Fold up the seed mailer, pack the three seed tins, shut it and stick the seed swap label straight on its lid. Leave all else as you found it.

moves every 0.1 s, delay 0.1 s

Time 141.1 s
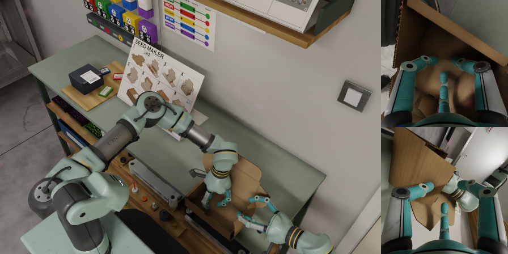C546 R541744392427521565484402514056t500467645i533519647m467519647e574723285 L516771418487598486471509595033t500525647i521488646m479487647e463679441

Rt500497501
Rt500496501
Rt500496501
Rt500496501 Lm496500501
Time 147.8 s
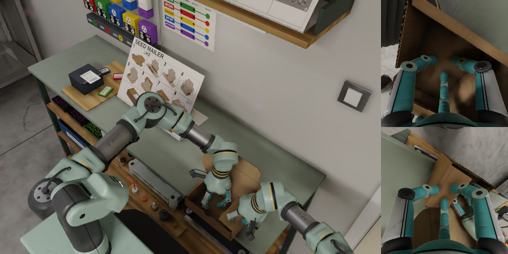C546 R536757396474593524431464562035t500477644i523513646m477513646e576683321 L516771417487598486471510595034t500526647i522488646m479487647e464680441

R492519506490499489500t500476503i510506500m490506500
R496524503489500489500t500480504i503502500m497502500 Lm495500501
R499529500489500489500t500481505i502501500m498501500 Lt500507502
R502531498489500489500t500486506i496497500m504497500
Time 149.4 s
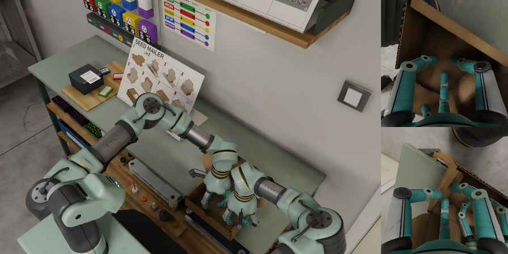C546 R537762395501600500425500567025t500486632i520513647m481512647e567676339 L516771417487598486472510595034t500525647i522488646m478487647e464680441

Ri495495499m504496500
Ri495495499m504496500
Ri495495499m505496499
Ri495495499m506495499
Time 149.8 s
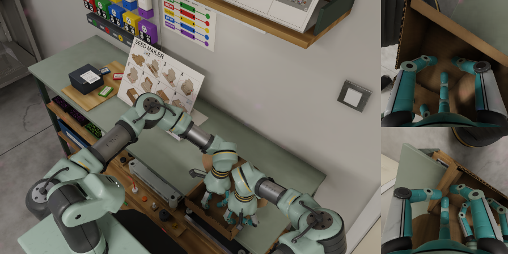C546 R537762395501600501425500567018t500486631i515510647m485510648e568676339 L516771417487598486472510595034t500525647i522488646m478487647e464680440

Ri494495499m506495499 Lm497503501
Ri494495499m506495499
Ri494495499m506495499 Lt500504501
Ri494495499m507495499
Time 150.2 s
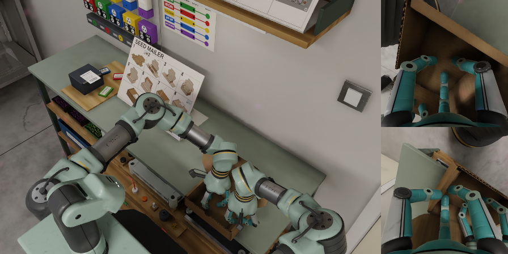C546 R537762395500600501425500567012t500486631i512508648m489508648e568676339 L516771417487598486472510595034t500525647i522488646m478487647e464680441

Ri493494498m507494498 Lt500503501
Rt500480516i496496498m504496498
R501516498498500500500t500488513i485489489m515489489
R500499500494500496500t500496510i475483479m525483479e490491514
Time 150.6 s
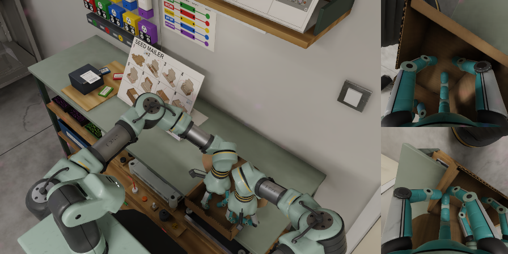C546 R537762395500600501426500567008t500486631i508508648m492508649e568676338 L516771417487598486472510595034t500525646i522488646m478487647e464680441

R498487501492500493500t500497509
R499487501492500493500t500496509i490491490m510491490
R502491498t500491508i509506500m491506500
R504495495499500499500t500487506i520515503m479515503 Lt500503502m497504501
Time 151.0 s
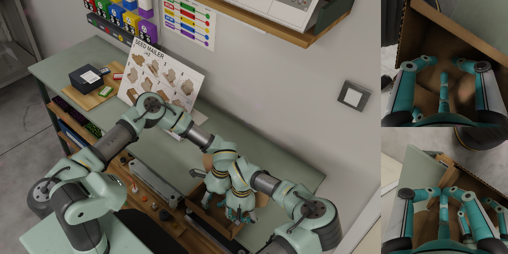C546 R537759396507600493426509566003t500482642i506499643m495499643e563670344 L516771417487598485471510595034t500524646i522488646m478486647e464680441

R503498495504500504500t500493504i516513504m484513504
R502500496509500509500t500490501i518511502m478514502
R502503497513500514500t500497500i510506501m486509501 Lm497505500
R500504499515500517500t500490500i517510501m480512500
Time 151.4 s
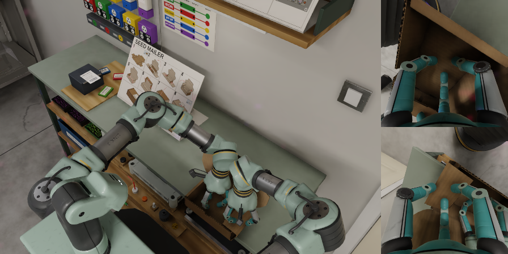C546 R538758394504600496426505566036t500471647i522512646m478512646e566671340 L516771417487598486471510595034t500524647i522488646m478487647e464680441

R498505501516500518500t500496500i512507501m488508500
R495506504515500516500t500489500i518511500m486508499
R493506506512500512500t500493500m498501500 Lm498502501
R491505508i510506500m502498501
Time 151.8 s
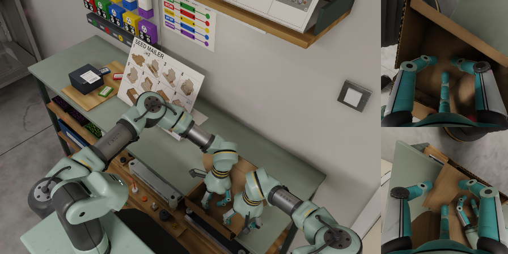C546 R537760395484598515427478565073t500460647i539523646m459524646e575681325 L516771417487598486471510595033t500524646i522488646m478489646e464680441

R491503507502500503500i506503500m500499501 Lm498501501
R493502506t500508499i491494500m507496500 Lt500504501
Rt500517496i478487496m517490496 Lm498500501
R498500501t500524493i468481491m527484491
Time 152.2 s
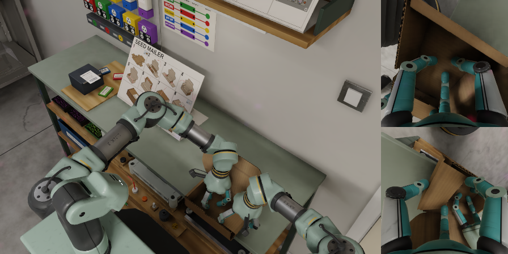C546 R535761397480596518428473564076t500458647i544526646m461523647e574683326 L516771417487598486471510595033t500524646i522488646m478489646e464680441

Rt500516495i479488494m518489494 Lt500504502
Rt500515497i491495499m508495499 Lt500504502m498499502
Rt500510499i503502503m497501503 Lm498498502
Rt500507500i507504505m493504504
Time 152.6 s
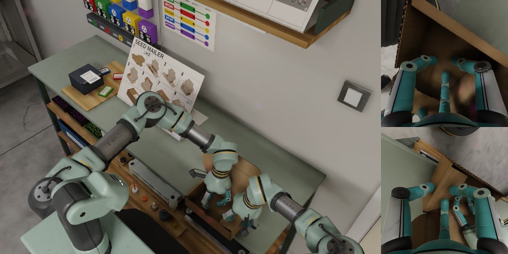C546 R535761397480596518428473564030t500470645i517510641m483510641e575683326 L516771417487598486471510595033t500525646i522488646m478490646e463679441

Rt500506499i508504503m492504503 Lm498497502
Rt500504499i507504502m493504502
Rt500504499i506503501m494503501 Lm498496502
Rt500503499i505503501m495503501
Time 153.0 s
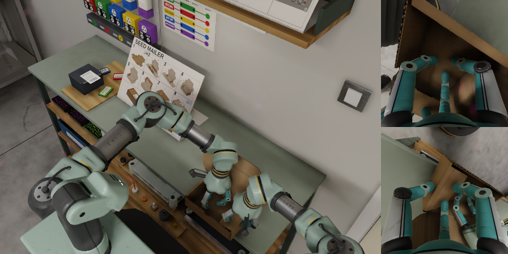C546 R535761397480596518428473564042t500469646i524514644m476514644e574683326 L516771417487598486471510595033t500525646i522488646m478490646e463680441

Ri504502501m496502501
Ri503502501 Lm498495502
Rt500503500i503501501m498501501
R498500502500500499500t500504499i500500501m500500501 Lm498494502
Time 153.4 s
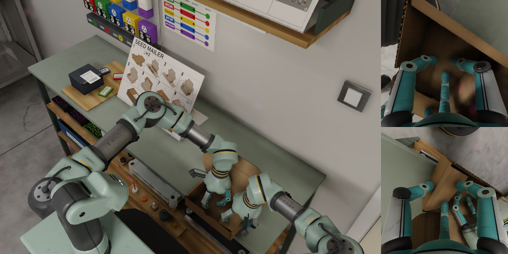C546 R534761397480596518428473564051t500467647i529517646m471517646e574683326 L516771418487598486471510595033t500525646i522488646m478489646e463680441

R500502501497500495500t500509498i495497499m505497499
R500506500492501491500t500513496i489493496m511494496
R500510501489501487500t500513496i489493496m510494496 Lm498493502
R498513502487500486500t500508498i496497499m503498499 L497507499
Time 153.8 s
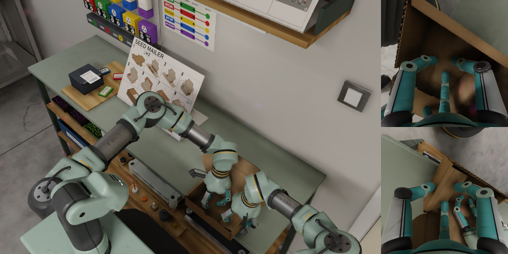C546 R535762396487598512427483566036t500472645i521513643m479513643e572681331 L516771418487598486470509595033t500524646i522488646m478489646e463680441

R497514503489500487500t500503500i503501502m496501502
R497515503492500491500t500500501i506503502m494503502 Lm497493502
R498515501495500495500i507503502m494503502
R498514501t500501500i506503502m495503502e494506511
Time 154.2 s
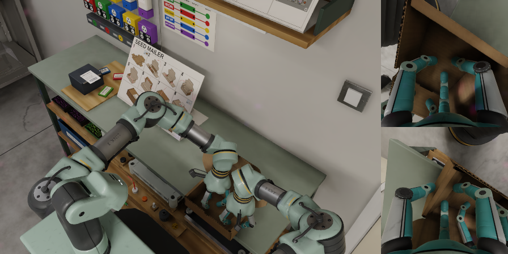C546 R535767397498600501426498567043t500471646i525515645m474515645e567679340 L516771418487598486471509595033t500524646i522488646m479487646e464679441

R499511500499500499500t500501499m496502501 Lt500505502
Ri503501501m496502501
Rt500501500i502501500
Rt500501500i502500500 Lm496494502
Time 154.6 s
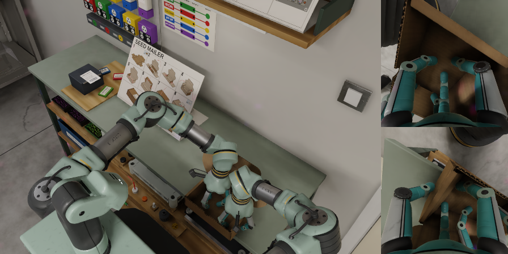C546 R535770397499600500426499567050t500470646i529518646m470518646e566680342 L516771418487598486471509595033t500524646i522488646m479487646e464679441

Rt500502500i500499500m500499500
Rm502499499 Lm496495502
R500500499t500511497i489493496m512493496 Lt500506502m495495502
R502499498t500521492i476485489m525486489
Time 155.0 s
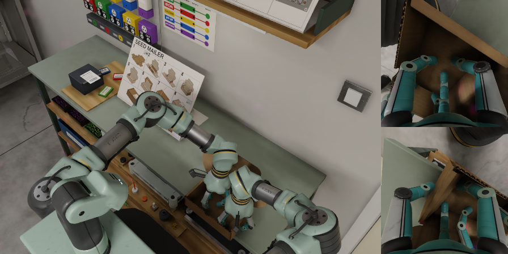C546 R535770397499600500426499567050t500470646i529518646m471517646e566680342 L516771418487598486471509595033t500524646i522488646m479487646e464679441

R503499497t500530485i466480479m533480480
R503498497t500528485i475485483m525485484
R502498497t500531484i482487488m517487489
R503497496i486489492m514489492
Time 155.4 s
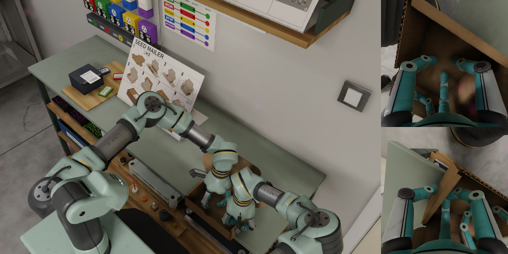C546 R536770396499600500426499567009t500480644i505506636m494506636e567680340 L516771418487598486471509595033t500524646i522488646m479487646e464679441

R502497497t500528485i486489492 Lm494495502
Rt500528484i484490489m516490489
R500497500t500528484i482488487m518488487
Rt500529483i481487486m520487486
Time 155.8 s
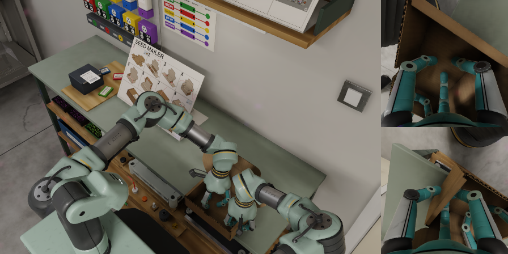C546 R537770395499600500426499567003t500485645i505505638m495505638e568680339 L516771418487598486471509595033t500525646i522488646m479486646e464679441

Rt500530482m520487485
Rt500530480i480486484 Lt500506503m494497503
Rm520486483
R499500501
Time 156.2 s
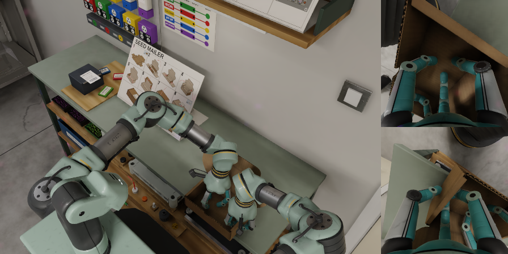C546 R537769394499600500426499567003t500486646i504506639m495506640e568680339 L516771418487598486471509595033t500525647i522488646m479487647e464679441

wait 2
Rt500527482i483487486m518487485 L496500500504500496500m493497502
Rt500525484i484488488m516488487 L495491500509499491500t500505502
Rt500524485i486489489m515489489 L494477498511499489500m493498502
R500500501t500523486i487489490m514489490 L494463496509499491500
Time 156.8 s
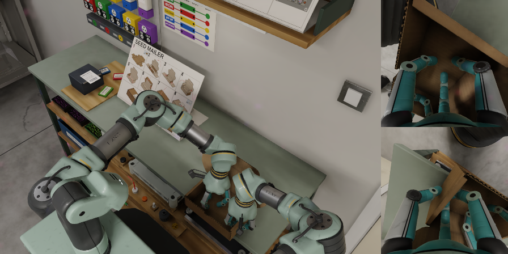C546 R537769395499600500426499567004t500486646i505506639m495506640e568680339 L515771418492599492471505596039t500528648i522488646m475485648e461675442

R504499505t500522487i487489491m513490491 L493453493506499494500t500497498m503502498
R509499510i488490491 L491451494504499496500t500496498m505503498
R514500515t500521487i488490491m512490490 L482456503503500497500m505502498
R516500517500501500500m512490491 L473463513
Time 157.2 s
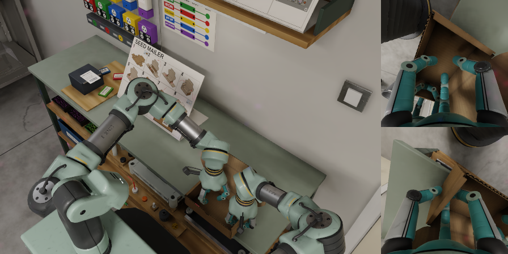C546 R538769396499600500426499567004t500486646i505506640m495506640e568680339 L514759417499600499470501595037t500527647i522488646m475486647e458666442

R516500517i489490492 L464469521
R515500517t500520488 L462473523
R511502512m511490491 L471480517
R506504507
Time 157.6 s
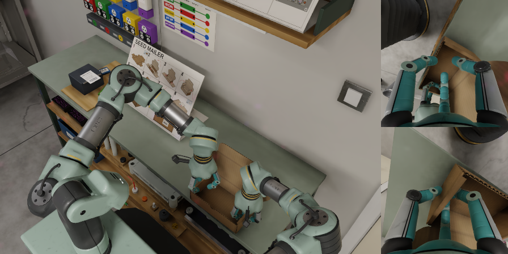C546 R544769403499600500427499568004t500486646i505506640m495506640e566681342 L503747423501600500471500596035t500526647i522488646m478487646e442657447

R502507501
R501509499t500515491i491493494m509493494
Rt500505497i497497498m503497498
Rt500499500i501500500m499500500 L500500500
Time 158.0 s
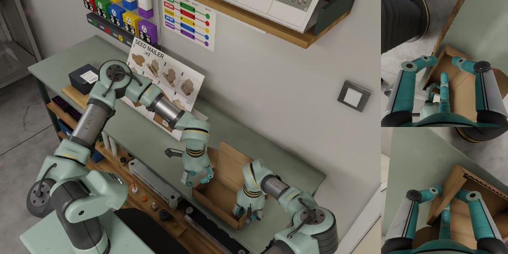C546 R545770404499600500427499568004t500487646i505507640m495507640e566682343 L500745424501600500471500596034t500526647i522488646m478487646e441656447

Rt500497501i501500500m498500500
Rt500496501i502501500m497501500
Rt500496500i503501500m497501500
Rt500492500i508503503m489504503
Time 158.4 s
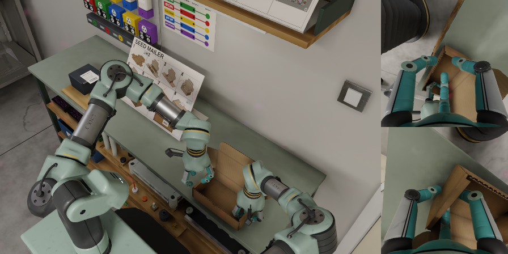C546 R545772404499600500427499568010t500483646i507508641m492508641e566683343 L501746425500600500471500596034t500526647i522488646m478487646e441656447

Ri510503504m488504504
Ri510503505m490503505
Ri507502503
hold
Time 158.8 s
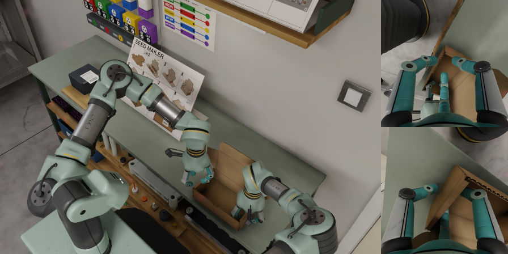C546 R545772404499600500427499568028t500476646i517511644m481512645e566683343 L501745424500600500471500596034t500526647i522488646m478487646e441656447

R499494499i503501501
R499491499
R499490499
R499492499
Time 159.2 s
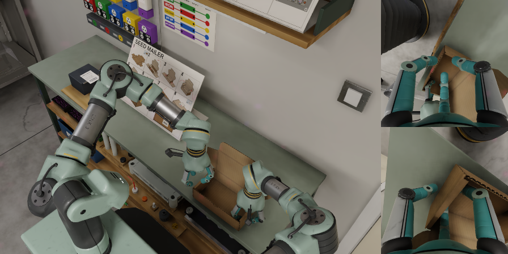C546 R545771404499600500427499568033t500476646i521512646m479512646e566682342 L501745424500600500471500596034t500526647i522488646m478487646e441656447

R499484499
R500472499
R500461499
R500459498
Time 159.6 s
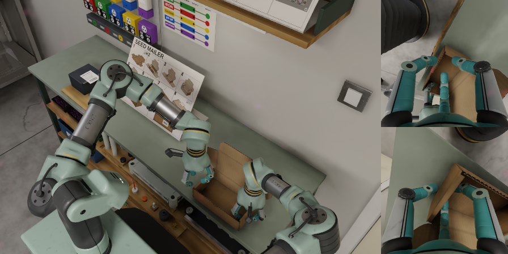C546 R545767404499600500427499568033t500476646i521512647m479512646e566680342 L501745424500600500471500596034t500526647i522488646m478487646e441656447

R504471493
R508487489
R509501489
R506509493
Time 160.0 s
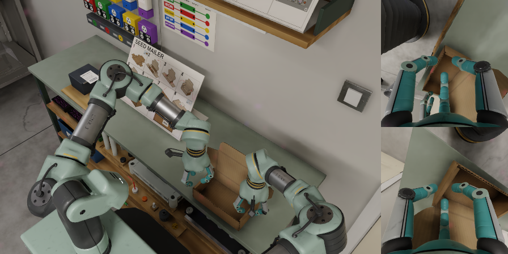C546 R547757402499600500427499568033t500476646i521512647m479512646e568673338 L500745424500600500471500596034t500526647i522488646m478487646e441656447

R502513496
R500515498m499500500
R500516498m499500501
R501512497
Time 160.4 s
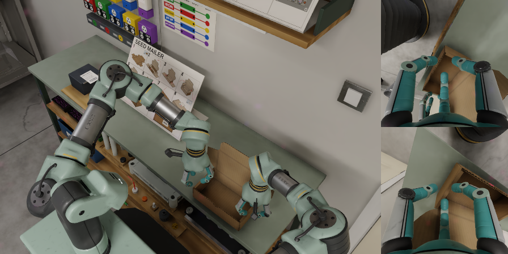C546 R547758401499600501427498568033t500476646i522512645m479512646e568674338 L500745424500600500471500596034t500526647i522488646m478487646e441656447

R501501497i500502502m499502502
R501490497i500503503
R501488497i500503503m498503503
R500489498i501502502m498502502
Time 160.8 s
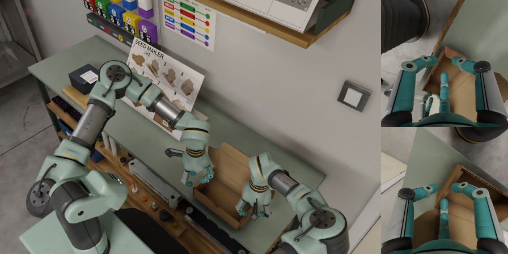C546 R548757401499600500427499568034t500476646i522513647m478512647e568673337 L501746425500600500471500596034t500526647i522488646m478487646e441656447

Ri500500499m501500500
Rm501499499
Ri500499499
hold
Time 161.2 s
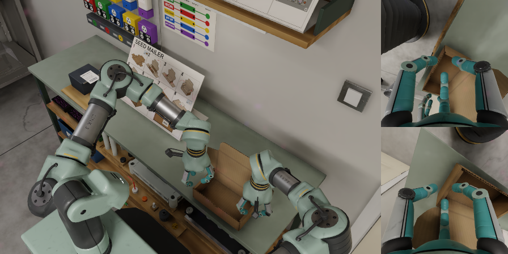C546 R548755401499600500427499568034t500476646i522513647m478513647e568672337 L500745424500600500471500596034t500526647i522488646m478487646e441656447

hold
hold
R500498498
R500498498
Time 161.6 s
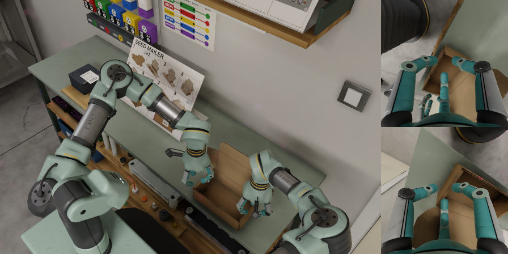C546 R548755401499600500427499568034t500476646i522513647m478512647e568672337 L501745424500600500471500596034t500526647i522488646m478487646e441656447

hold
hold
hold
R498479496e498485497 L482488496500505500500t500508500i508495500m493496500e486490500
R496461490 L465478493500510500500t500515500i514492500m487493500
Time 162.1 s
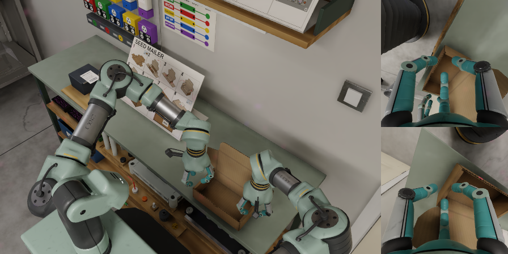C546 R548755400499600500427499568034t500476646i522513647m478512647e568671337 L500745424500600500471500596038t500527647i523487647m477486647e440655447

R491453474 L449468490500514500500m488493500
R484460457 L445467489500515500500
R480470445 L459476491500511500500i503498500
R480476440
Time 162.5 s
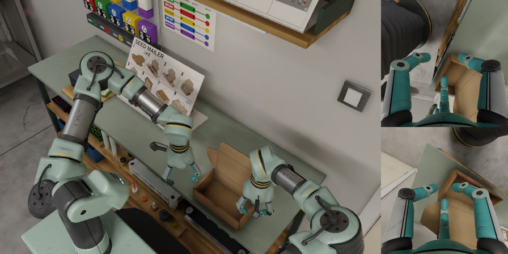C546 R544741390499600501427499568034t500476646i522513647m478512647e570661327 L484736422501600500486500599065t500540647i535480647m465480647e425648448

R480479438 L493495498
R481481441 L499498499500501501500
R486486457
R491492475
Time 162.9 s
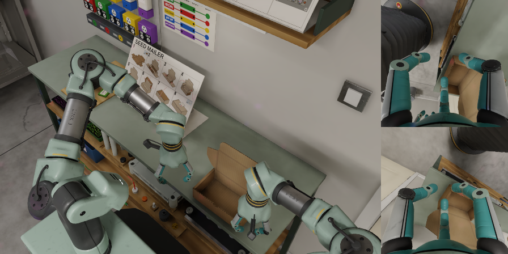C546 R539736373499600501427499568034t500476646i522513647m478512647e572657316 L483735421500600500488500599065t500540647i535480647m465480647e424647448

L499499499
hold
hold
hold
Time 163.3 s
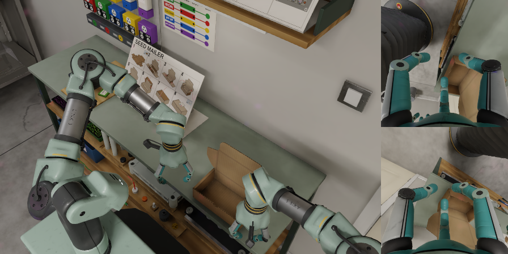C546 R538735370499600501427499568034t500476646i522513647m478512647e573656311 L483735421500600500488500599065t500540647i535480647m465480647e424647448

B500502499
B499508495
B497517489
B496526482
